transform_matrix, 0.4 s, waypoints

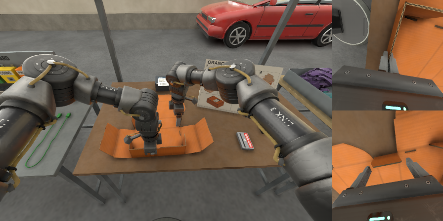R 645 -116 53, 0 1 -100, -100 0 0, 98. L 445 26 53, 0 0 -100, 100 -1 0, 3. Base. Camera 131 -7 619, 71 -7 -70, -9 -100 0
right matrix: -0.005 -1.000 -0.002 0.645 -1.000 0.005 0.008 -0.116 -0.008 0.002 -1.000 0.053; gripper: 0.098
left matrix: 0.015 1.000 0.005 0.445 1.000 -0.014 -0.004 0.026 -0.004 0.005 -1.000 0.053; gripper: 0.003
base: 0.000 0.000 0.000

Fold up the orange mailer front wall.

right matrix: -0.004 -1.000 -0.001 0.644 -1.000 0.004 0.007 -0.130 -0.007 0.001 -1.000 0.049
left matrix: 0.010 1.000 -0.003 0.446 1.000 -0.010 -0.003 0.026 -0.003 -0.003 -1.000 0.049; gripper: 0.000
